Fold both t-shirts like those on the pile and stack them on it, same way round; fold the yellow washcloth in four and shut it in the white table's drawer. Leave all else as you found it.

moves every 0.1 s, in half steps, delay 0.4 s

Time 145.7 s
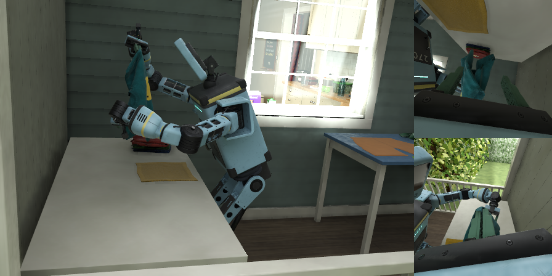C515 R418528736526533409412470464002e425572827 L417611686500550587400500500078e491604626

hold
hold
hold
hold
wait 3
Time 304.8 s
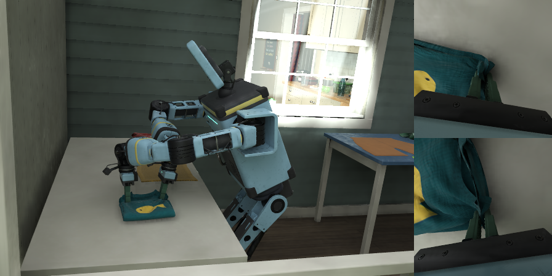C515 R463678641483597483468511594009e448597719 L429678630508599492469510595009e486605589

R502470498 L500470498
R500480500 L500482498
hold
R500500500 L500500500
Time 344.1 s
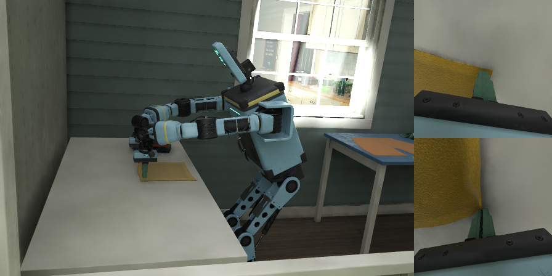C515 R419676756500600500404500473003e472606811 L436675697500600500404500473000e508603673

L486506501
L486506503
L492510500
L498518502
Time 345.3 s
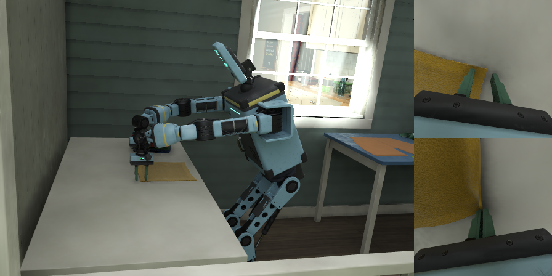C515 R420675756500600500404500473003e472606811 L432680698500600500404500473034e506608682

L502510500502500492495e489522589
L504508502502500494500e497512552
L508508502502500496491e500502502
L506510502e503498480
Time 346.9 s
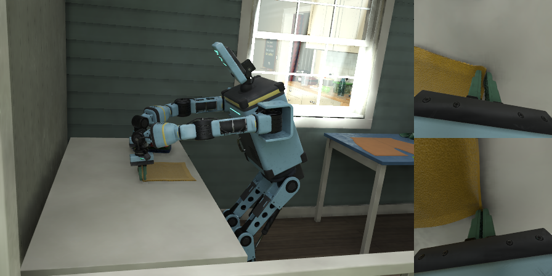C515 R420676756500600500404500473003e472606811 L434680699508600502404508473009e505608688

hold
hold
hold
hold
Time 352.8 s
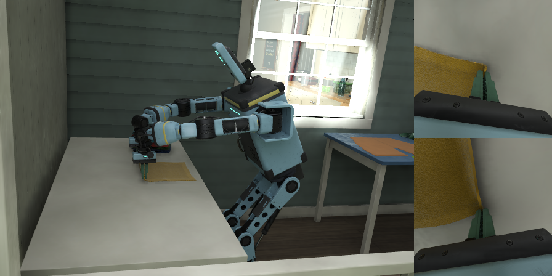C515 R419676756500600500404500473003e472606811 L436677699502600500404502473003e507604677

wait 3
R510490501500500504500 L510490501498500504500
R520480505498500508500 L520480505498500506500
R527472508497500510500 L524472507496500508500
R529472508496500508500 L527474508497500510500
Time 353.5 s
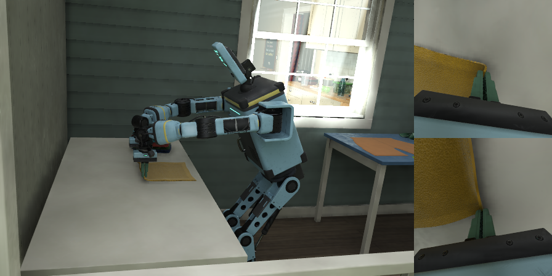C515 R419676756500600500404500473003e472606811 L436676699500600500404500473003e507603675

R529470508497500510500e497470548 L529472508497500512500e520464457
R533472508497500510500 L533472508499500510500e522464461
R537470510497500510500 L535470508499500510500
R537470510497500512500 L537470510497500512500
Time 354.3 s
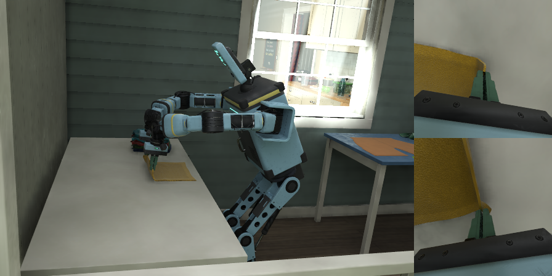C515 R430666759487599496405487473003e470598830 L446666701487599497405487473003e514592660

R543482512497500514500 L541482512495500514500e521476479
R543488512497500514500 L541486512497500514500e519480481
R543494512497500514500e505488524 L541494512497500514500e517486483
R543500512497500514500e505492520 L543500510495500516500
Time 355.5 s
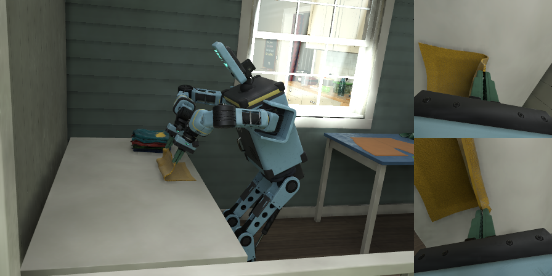C515 R457658766456589488414454476003e473592847 L472659708456589489415454475003e525583647

R535528510497500512500e497526488 L535528508497500512500e489526515
R533530508497500512500 L533528508497500512500
R531528508499500510500 L531526508497500510500
R529526508499500510500 L529526508497500510500
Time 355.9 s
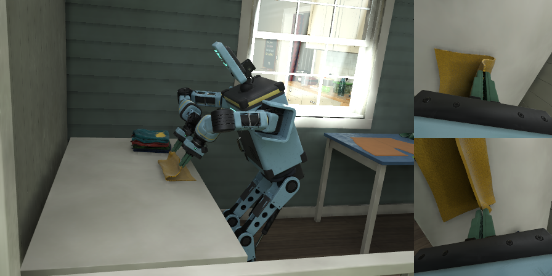C515 R465664768447584486420445477003e473597847 L481664710447584486420445477003e524588648

R526524506499500510500 L524524507497500510500
R524522507498500508500 L522524507498500508500
R514514503498500504500 L514514503
hold
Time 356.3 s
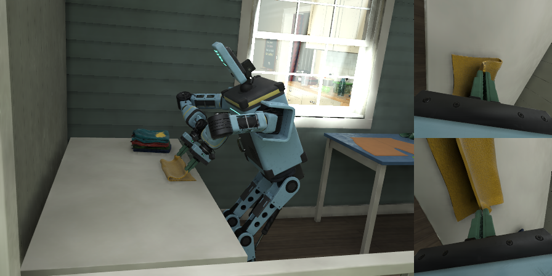C515 R473670770440578484425438478003e473603845 L488670712440578484425438478003e521595650

L500500500
hold
hold
R502502502498500504500 L502502500498500504500
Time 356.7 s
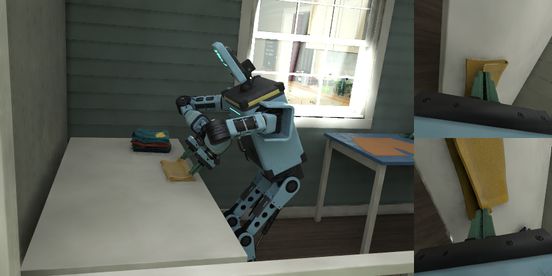C515 R477674771436575483429433479003e473609843 L493674713435575483429433479003e520601652

R504504504498500508500 L504504500496500508500
R508506504499500510500 L508506502497500510500
R510506503497500510500 L508506502497500510500
R510506501497500510500 L508506500497500510500
R508504502498500508500 L506504500498500508500
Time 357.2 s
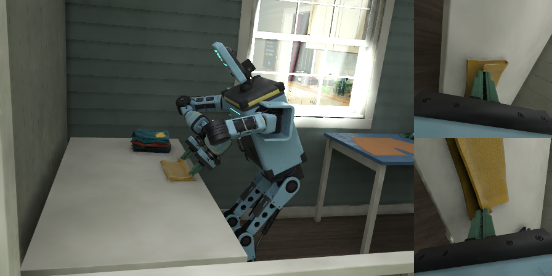C515 R478674772434573482430432479003e473610843 L493674713434573483430432479003e520601653

R504502502e499502490
L502502500
hold
hold
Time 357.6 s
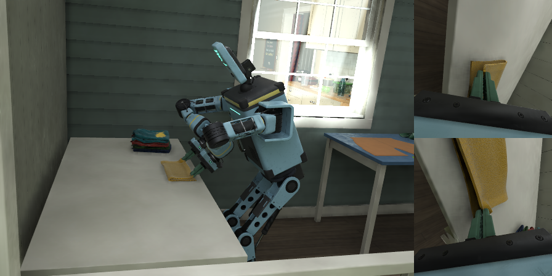C515 R480676772429568481435427481003e474614841 L494675713429568481435426481003e518605655

R502500500500500500506 L502500500500500500505
R502500500500500500512 L502500500500500500512e496496506
R504500502 L504500502
R504500502 L506498502
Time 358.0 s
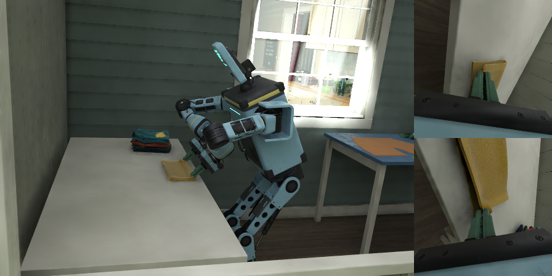C515 R480676772428567481436426481003e474614840 L495676713428567481436426481003e518606655

R514498505503500490500 L514498505503500490500
R524496507507500478503 L524496507505500478503
R531494508506500474500 L529494508506500474500
R529492508506500474500 L527492508506500474500
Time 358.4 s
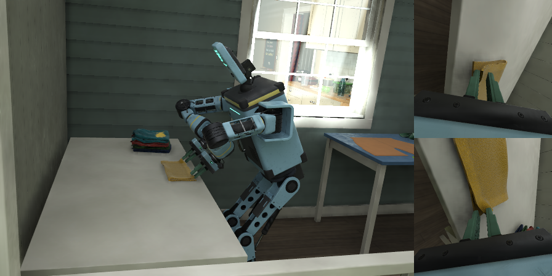C515 R481676772428567481436426481015e474614840 L495676714428567481436426481015e518606656

R516484505506500474500 L516484505506500472500
R504474502508500471504e497458518 L506476502508500471504e517454479
R500470500508500471500e497452518 L500470500508500473500
R502470498506502474503 L498470496506502474500
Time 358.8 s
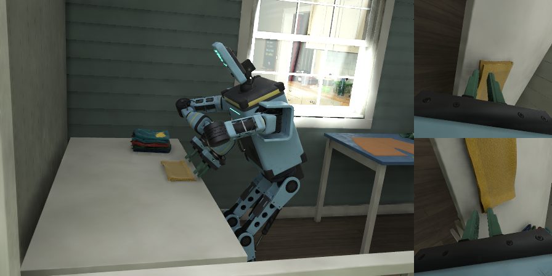C515 R486675774439578484425437478018e474612842 L501675715439578484425437478018e519604654

R505470486501512478500 L493472486503510476500
R508472471497522482500 L489474477501520478505
R512476463497528484500 L484476471499526480500
R512476463497528484505 L484474469499526480500
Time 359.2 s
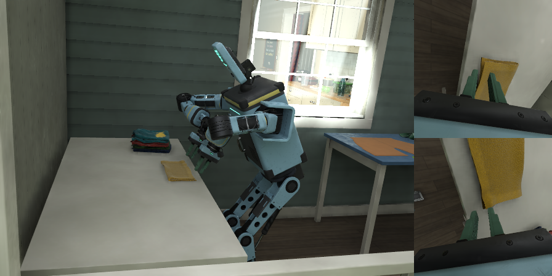C515 R487669774457589489414455475025e473605845 L502669715456589488414455476022e522595649

R512474463495528486500 L484474469499526480500
R510474463495528486500 L484474471499526482505
R512474463497528484500 L484476469497528482500
R510476465497526486500 L486478471497526482500
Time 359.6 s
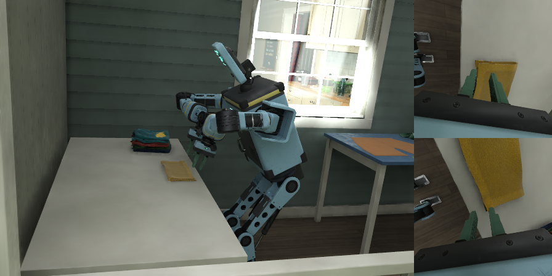C515 R489664768468594493406467491030e472602841 L499664710470595494405470489027e529587643

R507486478498516492500 L491484482499516488500e510484497
R502496492498506496503
L500500500
hold
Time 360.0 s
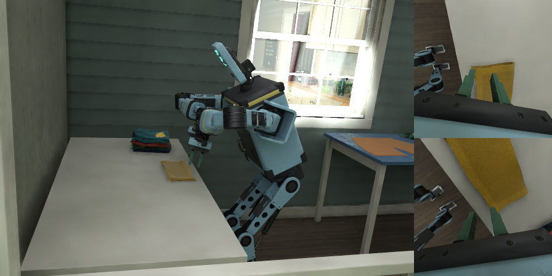C515 R492658760477597496403478512030e471601833 L496658704483598497402483508032e536581638

hold
hold
R501504484500512500500 L490504501500514500500
R504510466500526500500 L478510501502528498500
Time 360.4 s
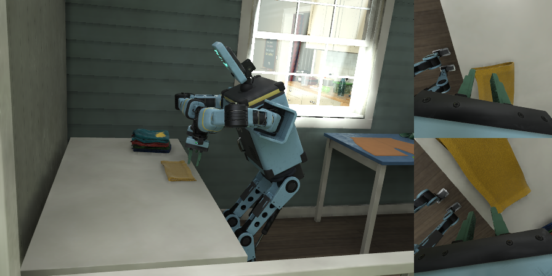C515 R492657758480598496403481517033e471601831 L495657703486599498402486513032e537579638

R505512456498532500500 L474512501504532498500
R504512458498532500500 L474512499504532498500
R504510460498530500500e503506452 L474512501504532498500
R506512458498530500500 L476512503504532498503
R504512458498532500500 L476512501502532498500
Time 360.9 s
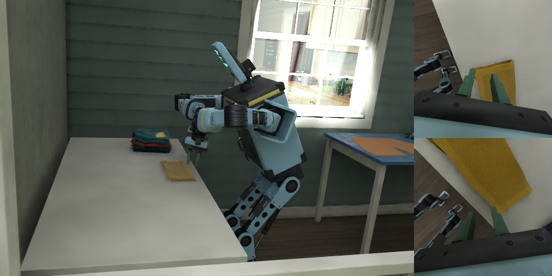C515 R492658755480598498405481526033e471602826 L493658703487599500403487523032e536580638

R504510458498532500503 L476510499502534498500e490504507
R504510460498530500500 L474510501504534500500e490506507
R506510458498530500500 L476512501504532500500e490508507
R506512458500530500500 L476512501502532498500
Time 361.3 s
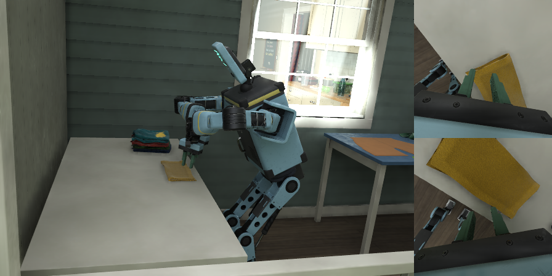C515 R493660746479598501414481547033e471605815 L487660703489599506411488544033e535583638

R504510458498532500500 L474508501502532498500
R506514460498532500500 L478514501504532498500
R506510460498530500500 L476512499504532498500
R506510458498530500500 L476510499504532498500
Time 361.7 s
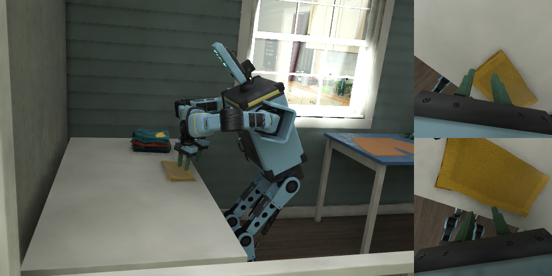C515 R494663737480598505427482566036e474608805 L482663703492599510425487565035e533585640

R504512458498530500500 L476510501504532498503
R504512458498530500500 L476512501502532500500
R506512460498532500500 L476512501502532500500
R506514462498532500500 L480514499504532498500e485510515
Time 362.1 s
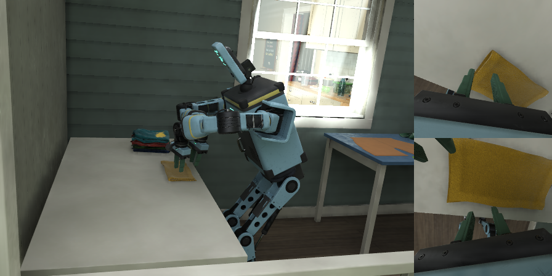C515 R495665728482598509445482581036e477610795 L477665704497599514442487581035e530588642

R502516464498528500500 L486516499504530498500
R498522470498516500500 L492522500502520500500
R495528476500506500500e515506481 L498530502500508500500
R493532482e511506487 L502530502
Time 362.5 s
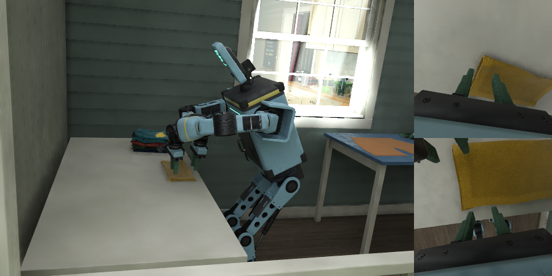C515 R496668719484598512465484592036e482613786 L471668704501599516463485592038e526591645

R493530486 L506530502
R494528492 L504526502
R496522494 L502522500
R500518498 L502520500
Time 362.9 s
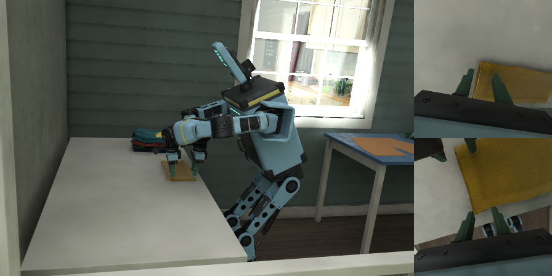C515 R496672712486598513478484596036e486615780 L469672704505598517477484596038e524594647

R500514500 L502516500
R500508500 L500508500
R500508500500500498503
R500508500500500498503
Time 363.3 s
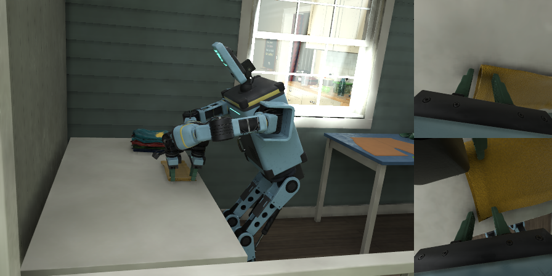C515 R495678710486598513478484596036e488618778 L470678704505598517477484596038e524597648

hold
hold
hold
R500508500500500500496 L500508502502500500495
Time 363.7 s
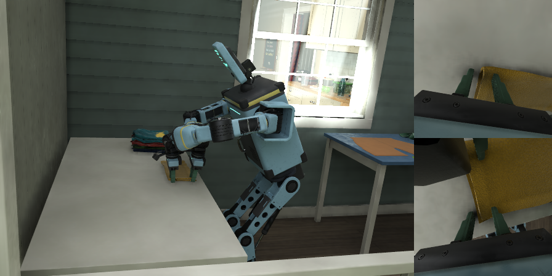C515 R495679710486598513478484596037e488618779 L470679704504598517477485596038e523598648

R498508502500500500491 L498508504502500500490
R498508504 L498508508
R496506508502500500494 L498506508500500500495
R497506510 L499506510
R496506508500500500495 L498506506500500500495
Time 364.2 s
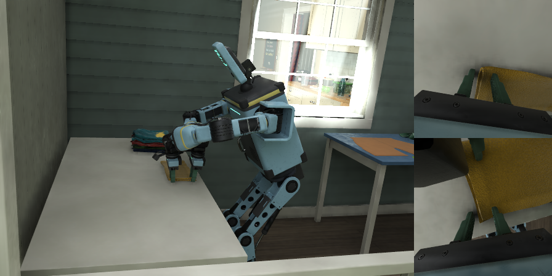C515 R495679710486598512478485596030e488618779 L470679704504598517477485596029e523598648

R496506508 L498506506
R496506508500500500494 L498506506500500498495
R496506508 L498506506
R496506508500500500495 L498508506500500500495
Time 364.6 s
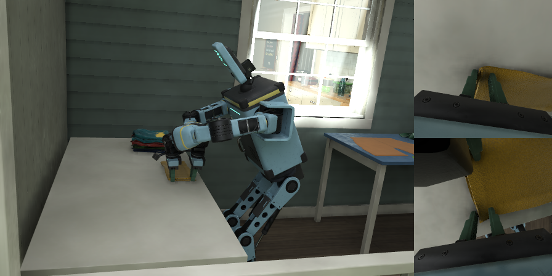C515 R495679711486598513478484596021e488618779 L470679706504598517477484596020e523598648

R496506508 L498508506
R496508508502500500496 L500508504500500500497
R496508508 L498508506
R496508506 L498508506
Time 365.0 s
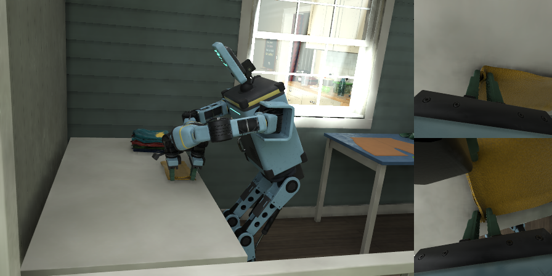C515 R494679712486598512478485596012e487619781 L470679707505598517477484596010e522598649

R496508506
R496508506500502500500
L500508500500500498490
hold
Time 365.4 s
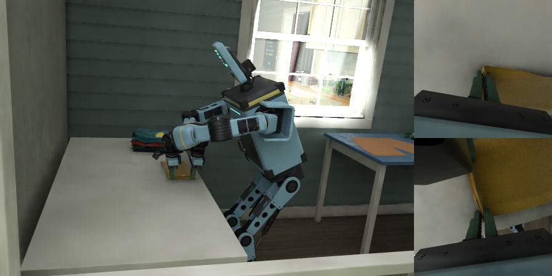C515 R494679713486598513478484596008e486619782 L470679708504598517477484596006e522598650

hold
hold
hold
hold
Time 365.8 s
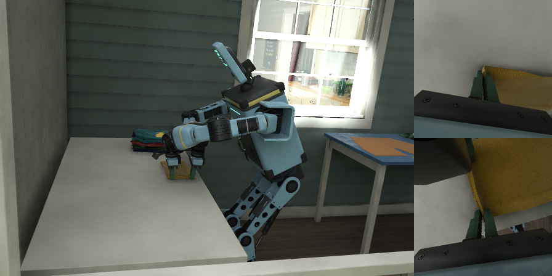C515 R494679713486598512478485596008e486619782 L470679708505598517477484596005e521599650

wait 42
R498504504 L500504502
R498496504498500498500 L500496502498500500500e496488504
R496490504496500498500 L498490502496500498500
R496484504496500498500 L498484504494500498500
R500482504496500498500 L500482504
R500480502496500500495 L500480502496500500500
R498486502496500500500 L500484500496500498500
hold
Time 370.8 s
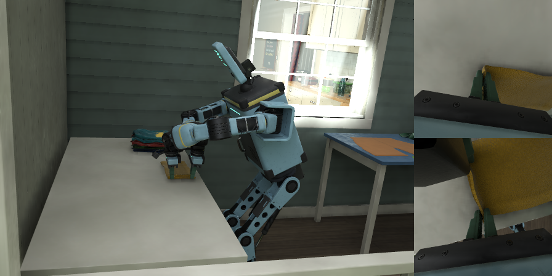C515 R494678714487599511478486597007e485618783 L469678708505599516477486596004e521597651

R500500500
hold
hold
hold
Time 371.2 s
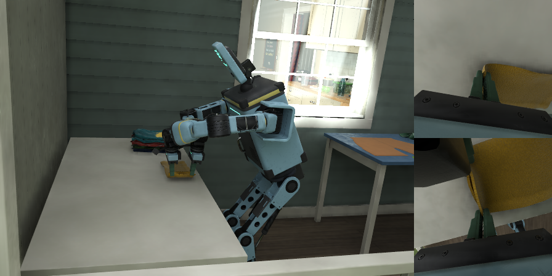C515 R494674714487599508478489597004e484617786 L469674709506599512477489597004e520594652

hold
R497488510496500498500 L497490510496500500500
R495476520492498498500e478488535 L493478520490500499500
R492472527488498497500e475488546 L492470527488500497500
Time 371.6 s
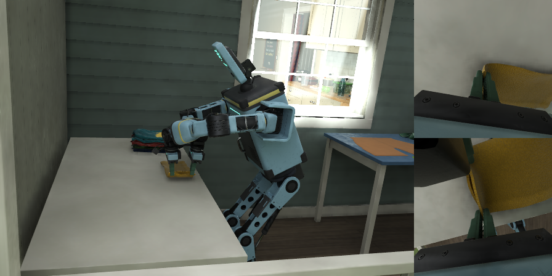C515 R494674714487599508478490597004e484617786 L469674709506599512477490597004e520594652

R494474526488498497500e477492545 L494472526488498497500
R494474526490500497500 L493474524488500497500
R493474524490500497500 L493474522488500497500
R491472525488498497500 L491470525490500497500
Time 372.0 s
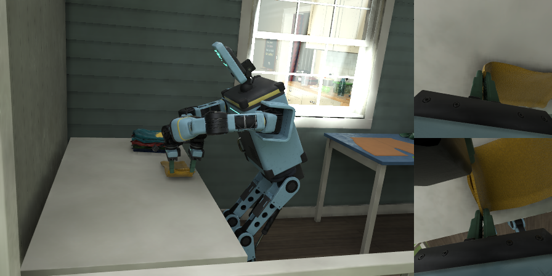C515 R493671717488599503477494597004e481616789 L469671711507599508477494597004e518592655

R493474522490498497500 L493474522490500497500
R497484514494500498500 L497486514492500498500
R498496504 L498496504
hold
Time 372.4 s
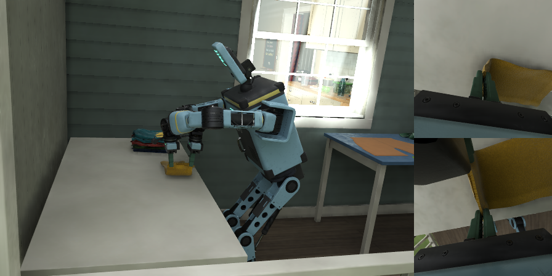C515 R491665723490599495476503597004e477615799 L467665717509600499477503597004e514588662

hold
hold
hold
B500496500
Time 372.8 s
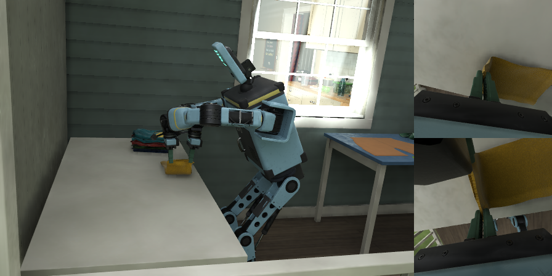C515 R491662725491599491476507597004e475614805 L466662719510599495477507597004e511586667

B500491500
B500484500
B500478499
B500473499
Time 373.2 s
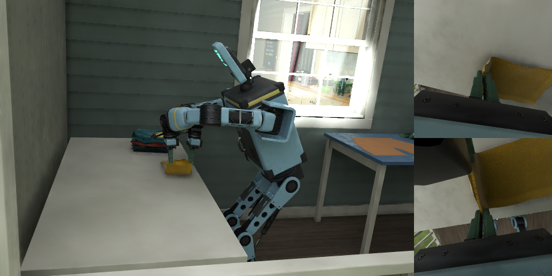C515 R491662725491599491476507597004e475614805 L466662719510599495477507597004e511586667

R500500502498500500500 B500469500
B500466500
B500465499
B500466499
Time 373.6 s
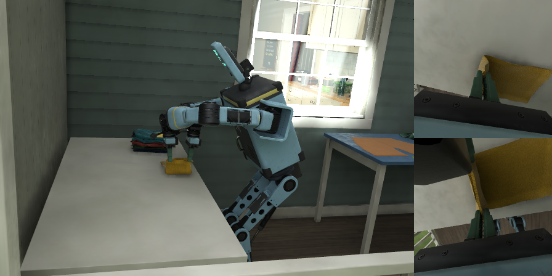C515 R489662733491599491476506597004e474614810 L464662727510599495477507597004e510586673

B500467500
B500470500
B500474499
B499480499
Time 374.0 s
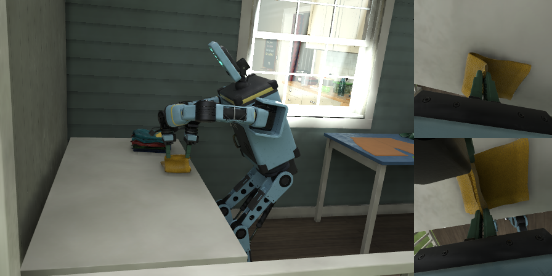C515 R485662747491599491476507597004e470614825 L461662741510599495477507597004e506586687

B499486500
B500492500
hold
hold
